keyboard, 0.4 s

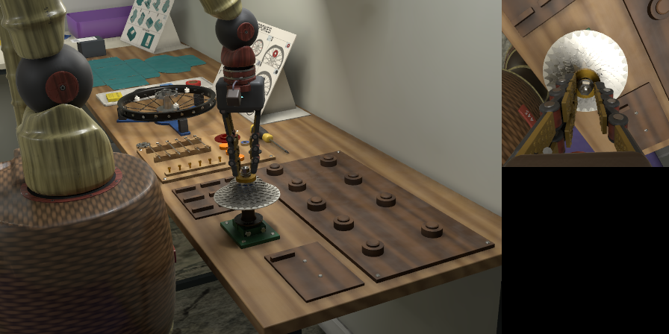R -42 524 1294, -1 100 0, 100 1 -10, 22. Camera 1487, -2 38 92, 100 6 0

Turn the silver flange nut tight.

> d4 w1 q46 x14
